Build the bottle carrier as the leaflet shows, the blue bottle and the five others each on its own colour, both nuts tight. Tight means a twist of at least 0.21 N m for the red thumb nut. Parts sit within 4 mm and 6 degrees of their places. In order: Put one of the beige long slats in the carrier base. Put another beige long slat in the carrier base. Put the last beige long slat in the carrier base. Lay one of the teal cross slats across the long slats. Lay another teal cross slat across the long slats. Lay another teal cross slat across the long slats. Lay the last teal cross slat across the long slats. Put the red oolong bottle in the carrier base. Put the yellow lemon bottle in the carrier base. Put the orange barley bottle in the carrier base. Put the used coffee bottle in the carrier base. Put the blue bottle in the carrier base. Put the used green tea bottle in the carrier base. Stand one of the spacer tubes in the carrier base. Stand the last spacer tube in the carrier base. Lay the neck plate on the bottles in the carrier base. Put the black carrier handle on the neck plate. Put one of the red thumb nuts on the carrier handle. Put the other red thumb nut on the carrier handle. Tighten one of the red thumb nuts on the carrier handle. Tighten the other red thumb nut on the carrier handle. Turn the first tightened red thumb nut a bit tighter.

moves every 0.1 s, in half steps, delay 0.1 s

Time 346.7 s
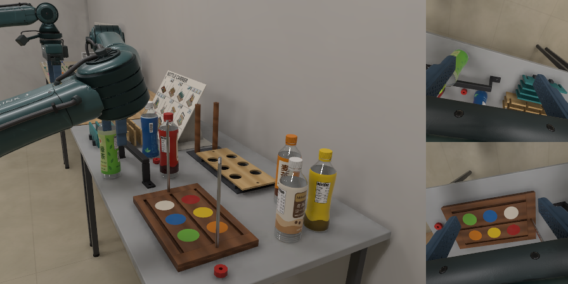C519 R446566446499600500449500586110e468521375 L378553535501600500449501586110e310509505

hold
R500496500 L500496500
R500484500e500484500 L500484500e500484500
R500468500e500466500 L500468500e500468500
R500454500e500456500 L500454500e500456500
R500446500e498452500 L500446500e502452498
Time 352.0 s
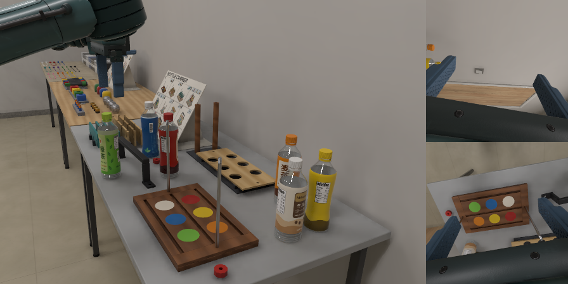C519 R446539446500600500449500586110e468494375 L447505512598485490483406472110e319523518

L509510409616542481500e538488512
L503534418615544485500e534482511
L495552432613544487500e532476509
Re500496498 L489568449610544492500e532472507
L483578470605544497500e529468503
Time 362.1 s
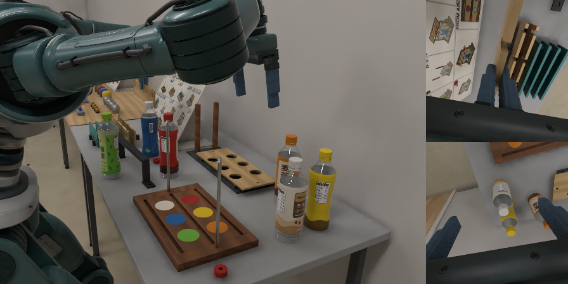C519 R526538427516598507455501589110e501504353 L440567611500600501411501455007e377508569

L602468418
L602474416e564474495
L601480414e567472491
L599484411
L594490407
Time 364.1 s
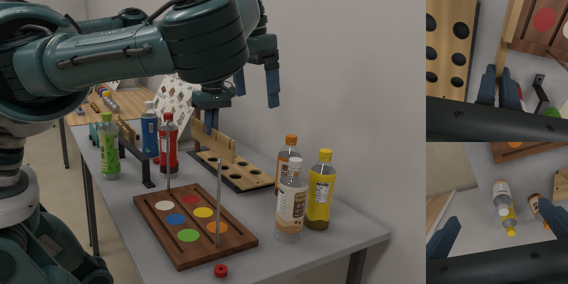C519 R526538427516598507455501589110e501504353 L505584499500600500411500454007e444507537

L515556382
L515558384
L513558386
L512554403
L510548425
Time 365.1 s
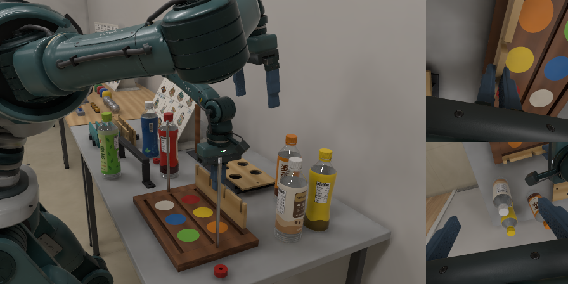C519 R526538427516598507455501589110e501504353 L509607463500600500411500454007e457523510

hold
L496508501
L492516499
L492520499500500502500
L496516499
L498516500
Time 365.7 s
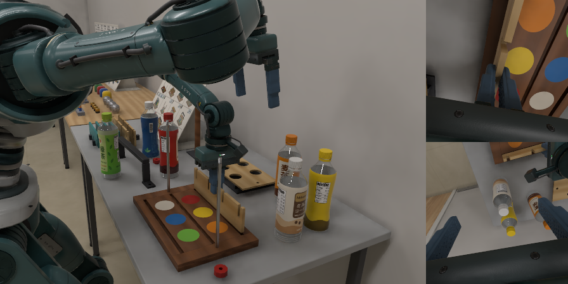C519 R526538427516598507455501589110e501504353 L508610463499600500411499454007e457525510

L500514500
L500510500
hold
hold
hold
R509488492499500496500 L500500500500500500513
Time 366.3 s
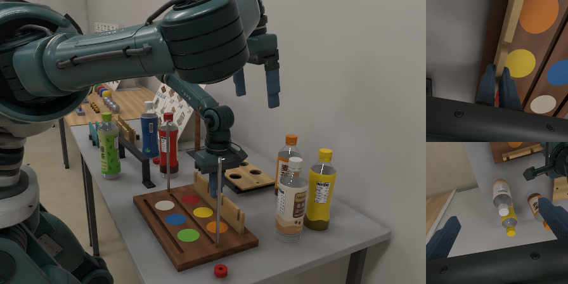C519 R526538427516598507455501589110e501504353 L508612463500600500411499454007e457526509

R521478482500500490500 L500496500
R543478464501500480500 L500478500
R564486449501500471500 L500458502
R581490436500502465500 L499450508e499462516
R588494431500502462500e465514447 L497454519e496460523
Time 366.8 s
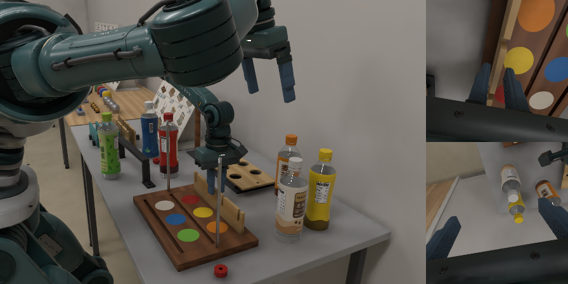C519 R537534419532595507455508589110e497505346 L508607464500600500411500454020e457521512

R582498434500502462500 L491462546
R570502444501500467500 L488470575500500500497
R547516464500500478500 L483476604500500500497
R527520481500500488500 L482478621
R509514492501500494500 L479478629
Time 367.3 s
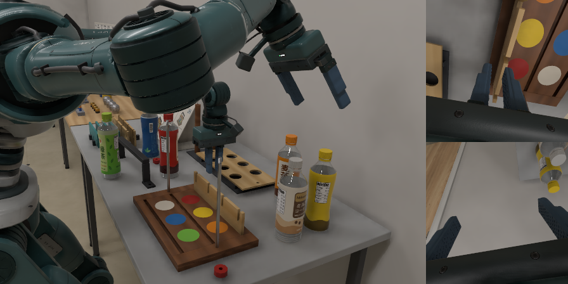C519 R554536405555583507460519590110e490510337 L505598481500600500411500454017e450513529

L477480632
R500500500 L477480632
L477482632
L475484628
L471486629e438490555
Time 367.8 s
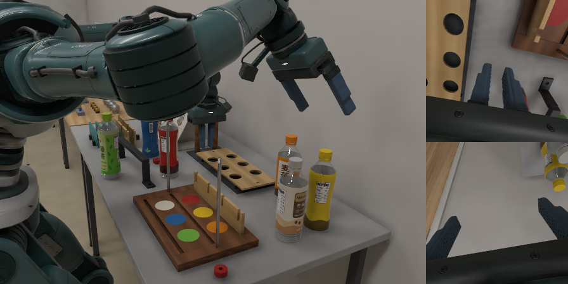C519 R555537405557582508460519590110e490510336 L499593516500600500411500454017e435510549

L467488627e439490549
L460488626
L452492624
L443494621
L437496618
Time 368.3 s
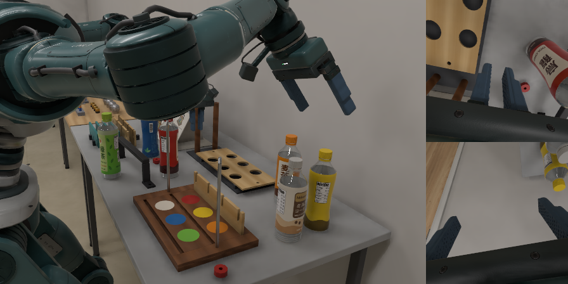C519 R555537405557582508460519590110e490510336 L489590548501600500411500454017e417510561

L432498615
L425502610e429500526
L420504605
L413506598500502500500
L408510594
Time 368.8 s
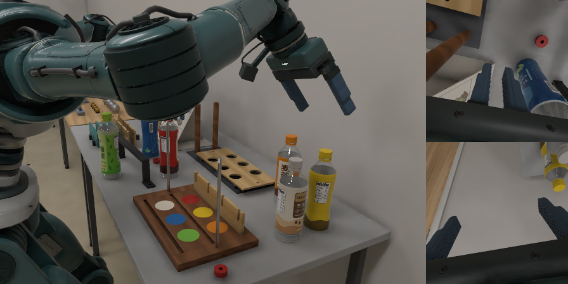C519 R555537405557582508460519590110e490510336 L470590577501600500411501454017e397511568

L401512589
L399512586
L396514582
L396516580
L396518580e447508497
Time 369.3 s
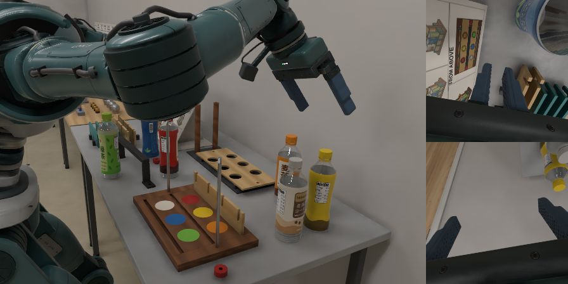C519 R555537405557582508460519590110e490510336 L444593600501600500411501455017e378515569

L396518580
L397520578
L403522573
L421524560
L441526546
